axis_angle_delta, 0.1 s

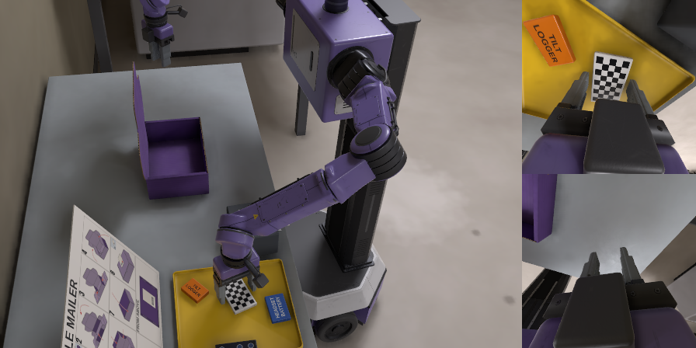R 482 -289 183, 0 0 -100, 48 -88 0, 40. L 457 492 19, 0 0 -100, -98 -18 0, 71. Base. Camera 665 1267 1147, -23 -69 -68, -95 30 2

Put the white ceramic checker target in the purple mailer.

right position: 0.0 0.0 0.0
left position: 0.0 0.0 0.0; gripper: 5.1
base: 0.0 0.0 0.0
